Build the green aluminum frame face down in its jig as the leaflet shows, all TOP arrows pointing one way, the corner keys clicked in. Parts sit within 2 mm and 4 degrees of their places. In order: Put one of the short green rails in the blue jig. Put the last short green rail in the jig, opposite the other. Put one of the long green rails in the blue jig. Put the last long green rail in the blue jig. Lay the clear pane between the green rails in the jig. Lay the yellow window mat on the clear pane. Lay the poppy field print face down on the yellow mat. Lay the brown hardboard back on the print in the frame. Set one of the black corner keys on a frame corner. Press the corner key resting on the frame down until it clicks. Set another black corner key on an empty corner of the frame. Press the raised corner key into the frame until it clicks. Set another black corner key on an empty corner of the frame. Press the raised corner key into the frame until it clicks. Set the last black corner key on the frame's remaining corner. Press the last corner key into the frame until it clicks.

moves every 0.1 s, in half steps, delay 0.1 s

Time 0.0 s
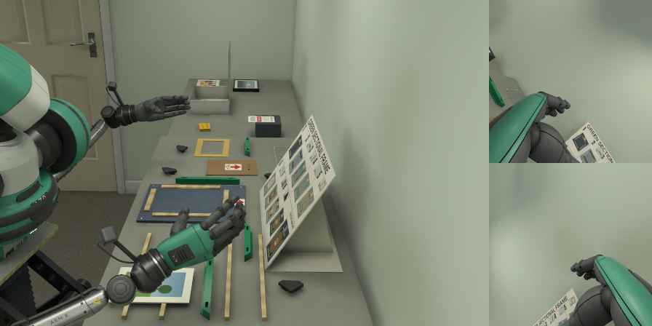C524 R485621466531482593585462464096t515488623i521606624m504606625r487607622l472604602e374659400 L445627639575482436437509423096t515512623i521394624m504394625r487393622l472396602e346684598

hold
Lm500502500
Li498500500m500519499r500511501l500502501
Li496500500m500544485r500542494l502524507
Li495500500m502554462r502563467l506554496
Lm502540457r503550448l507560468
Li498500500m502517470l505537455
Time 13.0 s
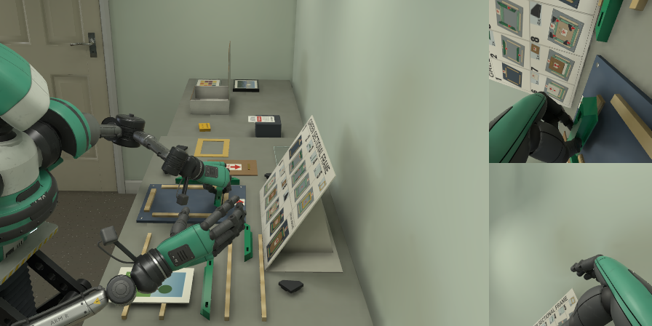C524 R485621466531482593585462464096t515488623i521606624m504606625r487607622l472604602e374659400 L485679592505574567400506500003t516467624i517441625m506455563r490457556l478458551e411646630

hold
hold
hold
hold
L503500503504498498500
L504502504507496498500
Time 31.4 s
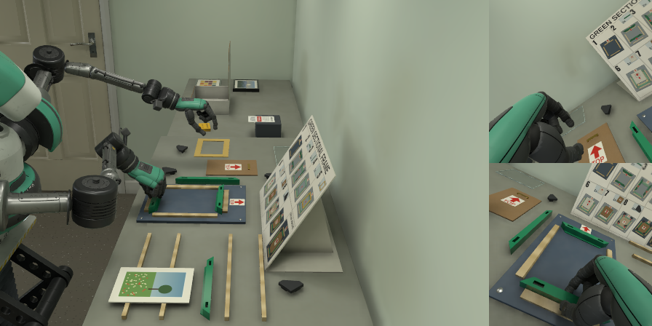C524 R435682593500596528600500498003t516534624i516559626m506545563r490543556l478542551e421635495 L474650650547588502412547496016t515475624i515432625m507457574r490459566l478461560e348598649

Rt502512496i502487495
Rt500504499i500495499
Rt500499500i500501500
Rt500499500i500501500
Rt500498500i500501500
Rt500498500i500502500
Rt500494500i500506499m500500502r500499501l500499501
Rt499493500i499507499m500501504r500499502l500498503
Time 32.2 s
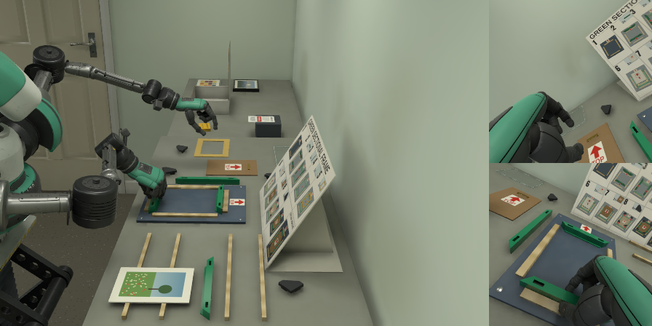C524 R435683593500596527600501498009t516530624i516564626m506545563r490542556l478542551e421636495 L474650650547588502412547496016t515475624i515432625m507457574r490459566l478461560e348598649

Ri499505500m500499505r500498506l501498505
Rt500497500m500498507r500499504l501499503
Rt500499500l501498503
Rm500499504r500500502l501499503
Rt500501500m500500502l501499503
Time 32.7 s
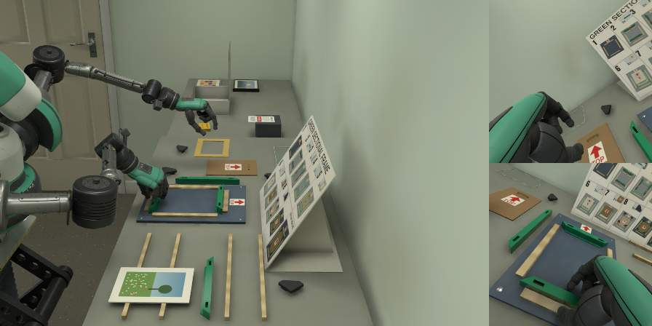C524 R435683593500596528600501498016t515525624i515569626m506543571r490541561l478539556e421636495 L474650650547588502412547496016t515475624i515432625m507457574r490459566l478461560e348598649

Rm500500502r500500502
Rr500500502l500500502
R500496500r500500502
R500476500r500500502
R499456501m500500501
R499452501
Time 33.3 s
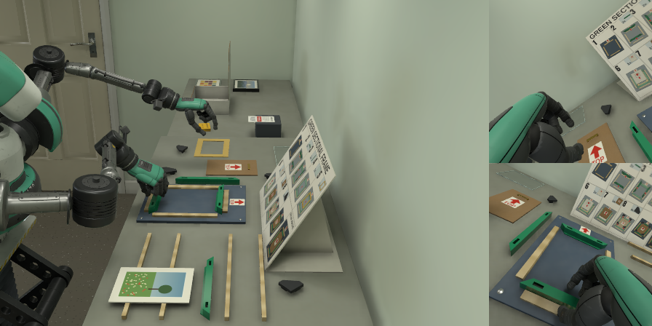C524 R435679593500596528600501498015t515526624i515569626m506543574r490541565l478539560e421635495 L474650650547588502412547496016t515475624i515432625m507457574r490459566l478461560e348598649

R499460501
R500476500
hold
hold
hold
R505496483499500499500 L498504496503508503500t500498500i500502500e506492497
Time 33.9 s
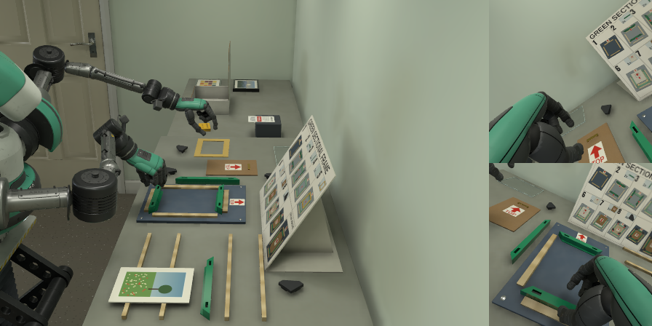C524 R435673594500596527600500498015t515526624i515569626m506543574r490541565l479539560e422632496 L474650650547588502412547496016t515475624i515432625m507457574r490459566l478461560e348598649

R510494463497500497500 L498508493506516506500t501493499i501507499m500500499r500500499l501499498
R518490440497500494500e517488444 L500514492510526507500t500497500i500503500m500499500r500501500l501500500
R526486417496500493500 L500520483516538510500t501492498i501508498m500500498r500500499l501500498
R530482399494500492500 L501524473519548509500t499503501i499497501m500500501r500500501l500500501
R533480387493498490500 L501526470521554509500i499496501
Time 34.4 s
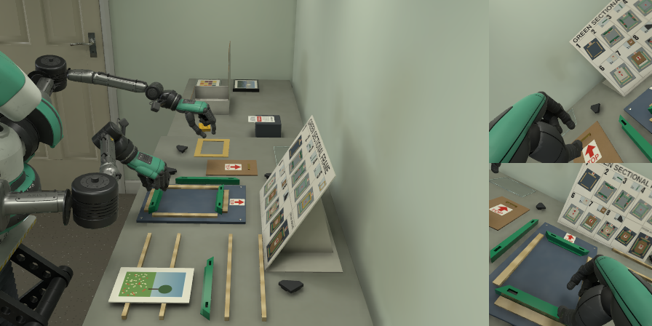C524 R439671581504597525600496498015t515526624i515569626m506543574r490541565l479539560e425630485 L474653648542591500411542516008t515470624i516437625m507456573r490460565l479461559e349608652

R535480382493498487500e503482390 L499528469523556508500t499505501l500500501
R537480380494500489500e493478388 L496528472524554504500
R537480383493500490500e485482389 L497528475524554501500
R535482385493498490500e475486390 L497528475525554499500
R534482383491498489500e465486389 L497530475525554497500
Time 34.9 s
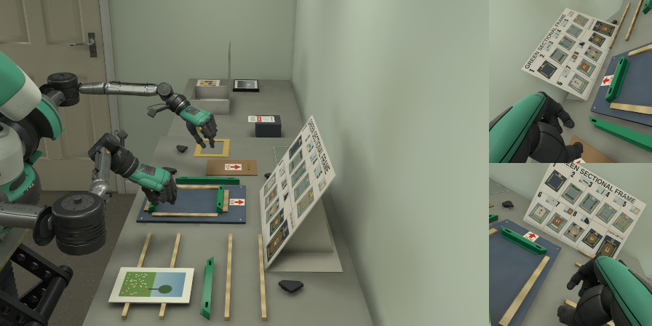C524 R449665550514597520599486499015t515526624i515569626m506543574r490541565l479539560e425626455 L473661640537593500429528565013t515473624i515434626m507457574r490460566l479461560e357620654

R535480382491500489500e454488392 L497530475522554494500
R535480382494500489500e442492395 L495530473522554491500
R535480385494500489500e434492398 L495530473522554488500
R534482383494498489500e424496408 L495528476520550488500
R535480385494498489500e417496416 L497524480515546487500
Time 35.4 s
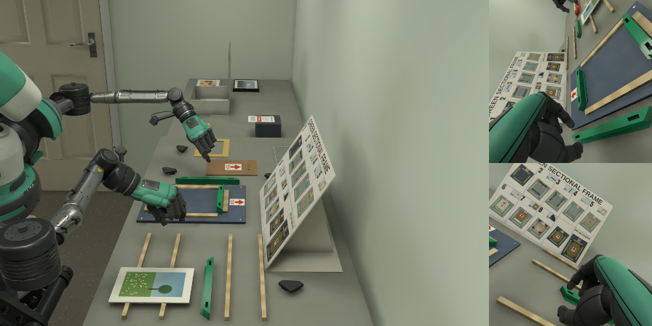C524 R459660518524596514597475501015t515526624i515569626m506543574r490541565l479539560e411623425 L472669633544590500473513595013t515473624i515434626m507457574r490460566l479461560e365628653

R534482383494500489500e415498427 L497526486511534491500
R534482383494500489500e412500436 L497528492506520494500
R535482382494500489500e412500447 L498522496503510497500
R535480382494500489500
R534480383494500489500
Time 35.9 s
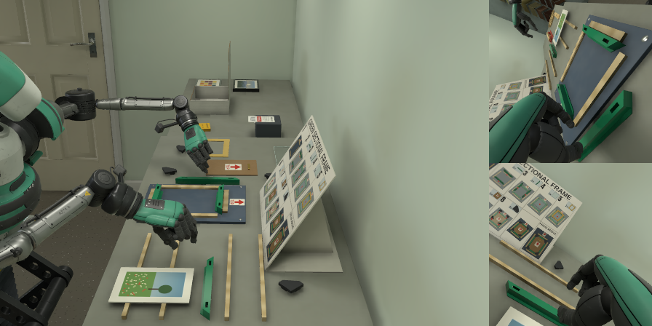C524 R470655487534593509594465504015t515526624i515569626m506543574r490541565l479539560e388623406 L472676629550587495500505600013t515473624i515434626m507457574r490460566l479461560e369632652

R534482383495498487500
R533484390495498487500
R530484402494500489500
R524486423496500490500
R516492446
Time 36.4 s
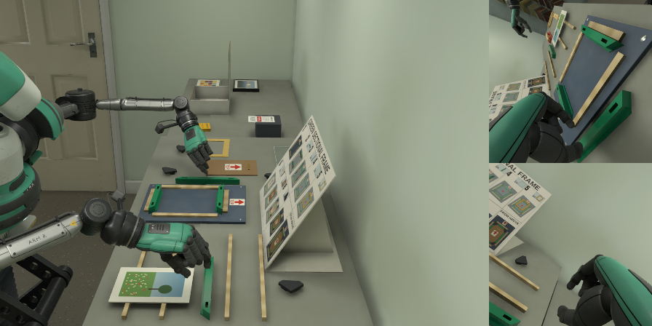C524 R480650454545589505589455507015t515526624i515569626m506543574r490541565l479539560e368624398 L472676629550587495500505600013t515473624i515434626m507457574r490460566l479461560e369632652

R508496469
R503498489499502499500
hold
hold
hold
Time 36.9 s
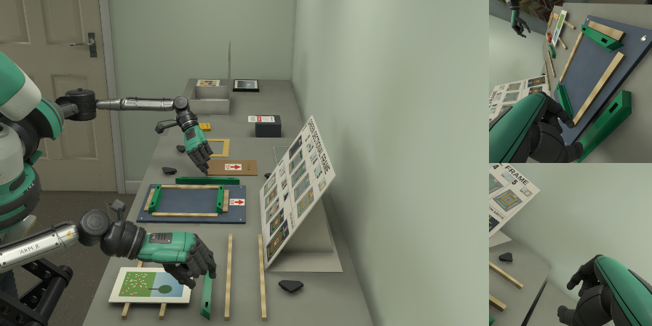C524 R482649449547588504588453508015t515526624i515569626m506543574r490541565l479539560e366624398 L472676629550587495500505600013t515473624i515434626m507457574r490460566l479461560e369632652

L500502500
L503512503
L504526504
L504530504
L502528504
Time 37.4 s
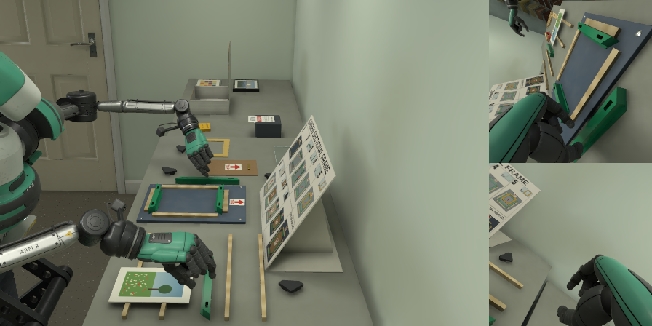C524 R482649449547588504588453507015t515526624i515569626m506543574r490541565l479539560e366624398 L473681630550587495500505600013t515473624i515434626m507457574r490460566l479461560e370633652

L499522501
L500520500
L500512500
hold
hold
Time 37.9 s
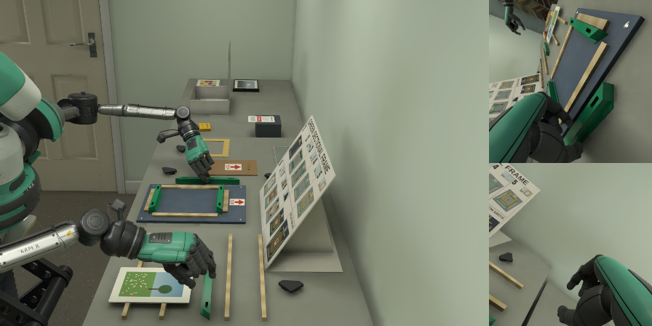C524 R482649449547588504588453507015t515526624i515569626m506543574r490541565l479539560e366624398 L473685630550587495500505600013t515473624i515434626m507457574r490460566l479461560e370635652

Lt500497500i500504500
Lt500495500i500506500
Lt500495500i500506500
Lt500495500i501507500
Lt500496500i501507500
Lt501498499i501505498
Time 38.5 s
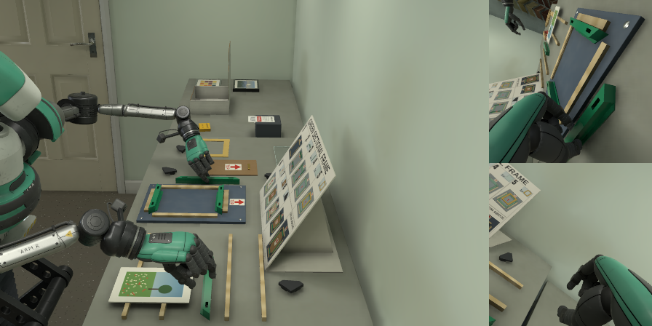C524 R482649449547588504588453507015t515526624i515569626m506543574r490541565l479539560e366624398 L473685630550587495500505600005t515469624i515440626m507457574r490460566l479461560e370634652

Lt501491497i502510496m500500498r500500498l500500498
Lt502484494i503515493m500500497r500500497l501500497
Lt502482494i503516494m500500497r500500497
Lm500500497r500500497l501499497
Lm500500497r500500497
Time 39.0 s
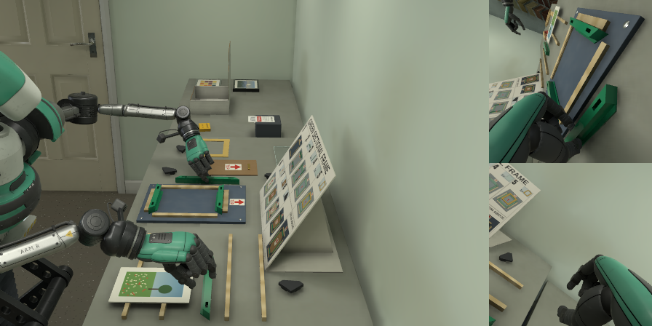C524 R482649449547588504588453507015t515526624i515569626m506543574r490541565l479539560e366624398 L473685630550587495500505600003t515468624i517442625m507457572r490460563l479461557e370634652

Lm500500497r500500497l500500498
Lm500500497r500500497l500500498
L500496500
L500476500m500500497r500499497l500499498
L498454496
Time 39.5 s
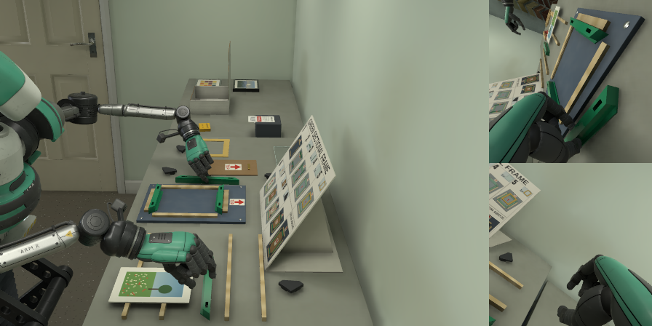C524 R482649449547588504588453507015t515526624i515569626m506543574r490541565l479539560e366624398 L473685630550587495500505600003t515467624i517442626m507456567r490460559l479460554e370634652

L494436475m500500497l500499498
L487432447
L480454414m500499498r500499499l500499499
L475484390
L473500380
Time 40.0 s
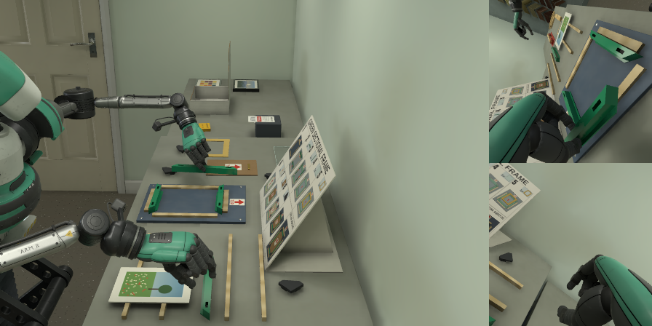C524 R482649449547588504588453507015t515526624i515569626m506543574r490541565l479539560e366624398 L470671619550587496500505600003t515467624i517442626m507456563r490459557l478459551e367630653

L472500379r499498499
L472500379
L473498380
L475500390
L478506410t503483495
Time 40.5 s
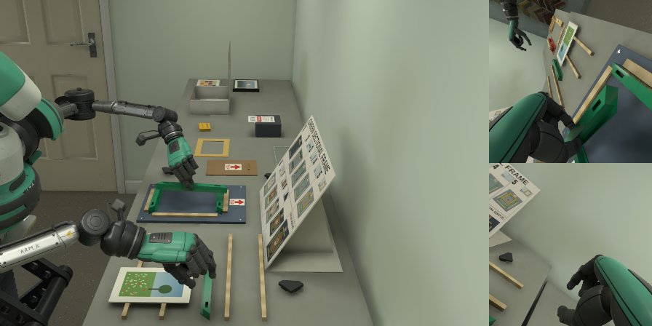C524 R482649449547588504588453507015t515526624i515569626m506543574r490541565l479539560e366624398 L463671587550587496500505600004t515467624i517442626m507455563r489457556l478458551e369632652

L486518445
L494526475
L498520493
hold
hold
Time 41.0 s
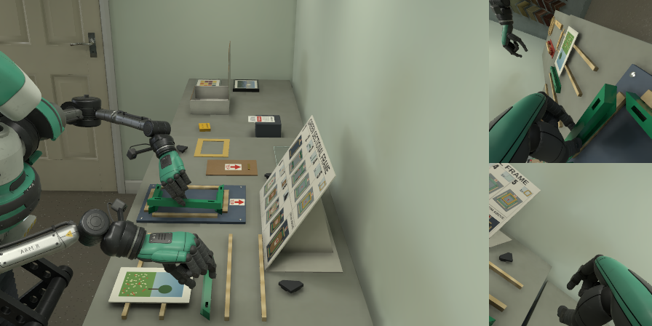C524 R482649449547588504588453507015t515526624i515569626m506543574r490541565l479539560e366624398 L460675573550587496500505600003t516467624i517442626m507455563r489457556l478458551e373637650

hold
L499512501497496497500
L499524504496494496500
L497522509497494497500
L499514510
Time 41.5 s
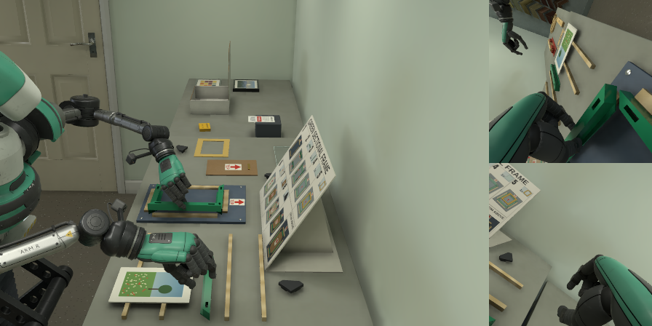C524 R482649449547588504588453507015t515526624i515569626m506543574r490541565l479539560e366624398 L460679574551586495497507600003t516467624i517442626m507455563r489457556l478458551e372636651

L499512510499498499500
L500510508
L500510503
L499510499
hold
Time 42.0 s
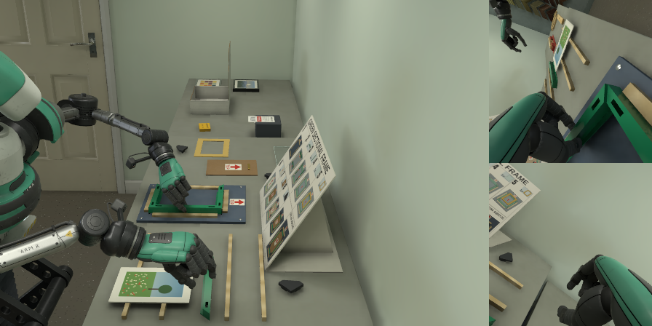C524 R482649449547588504588453507015t515526624i515569626m506543574r490541565l479539560e366624398 L460682575552585495496508600003t516467624i517442626m507455563r489457556l478458551e370636651

L500500500
Lt503484494
hold
Lt503488496i501513495
Lt501496499i500504499
Lt500501500i500499500
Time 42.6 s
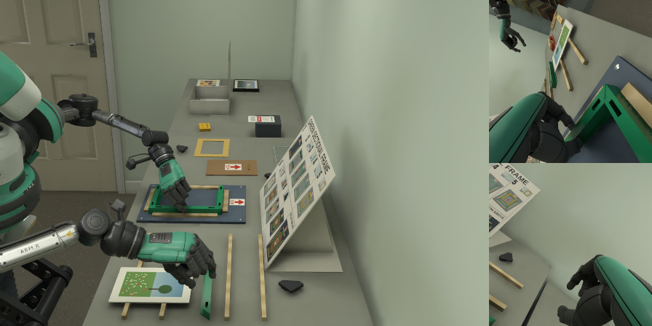C524 R482649449547588504588453507015t515526624i515569626m506543574r490541565l479539560e366624398 L460682575552585495496508600004t516468624i517442626m507455563r489457556l478458551e370636651

Li500498500
Lt500501500i500498500
Lt500502500i500498500
L500500500t500506500i500494500m500500502r500501501l500501501
Lt499506500i499493500m500501506l500500503
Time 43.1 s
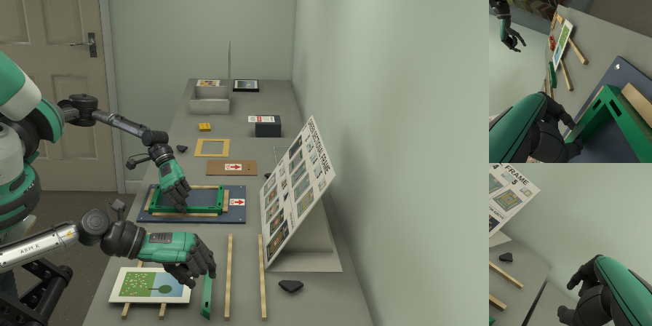C524 R482649449547588504588453507015t515526624i515569626m506543574r490541565l479539560e366624398 L460682575552585495496508600008t516470624i517438626m507455563r489457556l478458551e370636651

Lt499503500r500502506l501502505
Li498497499m500500506r500501504l501501503
Lm499500506r500501507l501502505
Li499500500m500500502l501501504
Lm500500502r500501504
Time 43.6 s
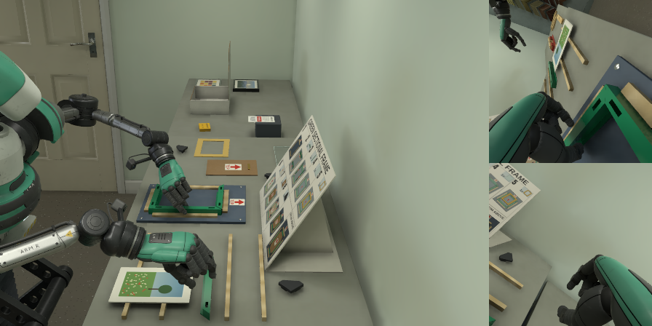C524 R482649449547588504588453507015t515526624i515569626m506543574r490541565l479539560e366624398 L460682575552585495496508600016t515474624i515431625m506457572r490459563l478461557e370636651

Lm500500502
hold
L500496500r500500501
L499478499
L499458499
L500454500
